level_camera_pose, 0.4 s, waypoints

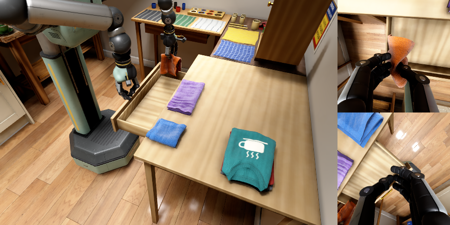R -170 566 695, -1 100 1, -92 0 -38, 0, tips 0 -8 144, 23 3 146, 0 6 148, -23 2 146. L 14 622 1134, 5 99 13, -38 14 -91, 8, tips 0 14 146, 23 -15 146, 0 -11 147, -23 -14 146. Base. Camera 1508, 0 70 72, 100 -1 0
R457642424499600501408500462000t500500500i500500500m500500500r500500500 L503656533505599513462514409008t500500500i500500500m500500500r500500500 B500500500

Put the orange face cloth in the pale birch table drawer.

Rt500502500m500496498 L504664534507598518462520410000t500495499i500500501m500507497
